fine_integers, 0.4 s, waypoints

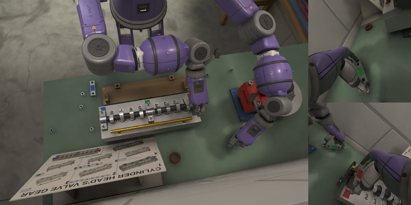R 477 130 141, 0 0 -100, 100 1 0, 55, tips 16 -1 124, 15 94 126, 6 45 64, -10 42 56. L 618 294 20, 0 0 -100, -62 79 0, 60, tips 15 4 124, 15 -98 125, 6 -43 74, -10 -40 66. Base. Camera 723 -98 868, -35 9 -93, 18 98 3
47741,13028,14090,-22136,-22289,-54,5513,1563,-59,12447,1505,9416,12552,620,4491,6430,-985,4249,5642,61812,29423,2028,-10226,29686,34,6009,1489,449,12449,1536,-9781,12516,638,-4338,7416,-981,-4047,6565,0,0,0

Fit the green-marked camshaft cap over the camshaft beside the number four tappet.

47737,13026,14094,-22136,-22288,-53,5720,1567,-235,12444,1513,9572,12546,620,4346,7363,-983,4082,6517,61802,29445,2070,-10219,29661,38,4399,1494,-713,12454,1536,-8831,12516,630,-4311,7341,-981,-4025,6552,2,0,0
